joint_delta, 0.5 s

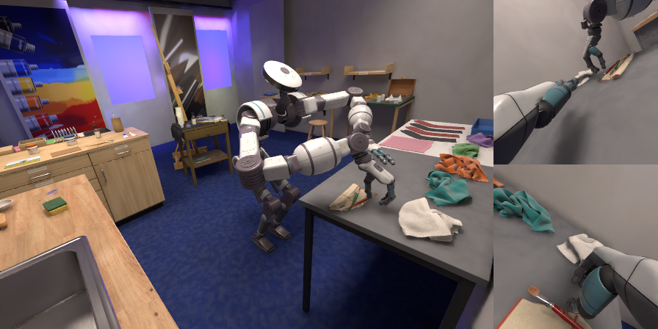R joints 109 45 -69 107 52 -81 58, 811 -147 842, -5 3 -100, 100 1 -5, 34, tips 21 30 153, 30 85 155, 6 85 155. L joints 141 71 -125 131 17 -25 74, 670 180 817, 35 -24 -91, -75 51 -42, 35, tips 73 -128 92, 38 -177 119, 6 -189 126. Torso joints 280. Base. Camera 1106 -1068 1407, -72 57 -41, 65 76 -8

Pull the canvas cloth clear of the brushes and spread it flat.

R489487495489491504503501t500499500m499500501 L500500500500500501500499t500500500i500500501m500500500 B500500500
